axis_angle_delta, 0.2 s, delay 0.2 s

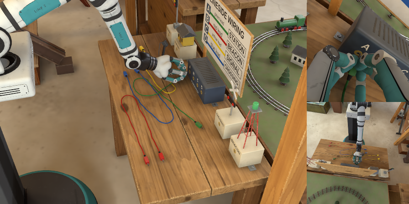R 773 112 48, 91 -3 -42, -16 -94 -29, 7, tips 0 -11 139, 3 -1 136, 7 8 140, -3 13 141, -11 -10 141. Base. Camera 293 -1124 997, 20 73 -65, 96 -27 0

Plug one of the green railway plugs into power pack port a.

position: -1.1 0.5 0.4; rotation: -0.47 0.69 -0.55 7.5; gripper: 0.7; thumb: 0.0 1.4 -1.0; index: -1.7 0.6 -1.5; middle: -1.5 -2.1 -2.1; ring: 1.2 -2.6 -2.3; little: 2.5 1.6 -2.3
base: 0.0 0.0 0.0
